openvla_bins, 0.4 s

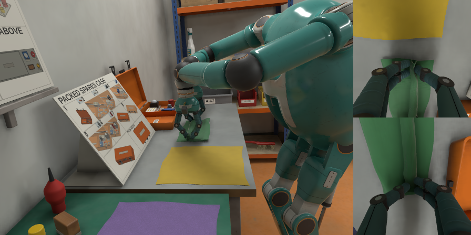R 75 0 1220, 6 95 31, -98 0 19, 7, tips 0 -13 145, 12 11 147, -12 11 146. L 48 63 1035, 9 95 30, -98 2 22, 8, tips 0 13 145, 12 -12 146, -12 -12 146. Base. Camera 400, -9 -95 -30

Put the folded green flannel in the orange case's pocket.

126 128 128 128 127 131 30 128 129 128 128 127 128 128 127 128 126 128 128 128 128 128 31 128 127 127 128 127 128 128 129 127 128 128 128
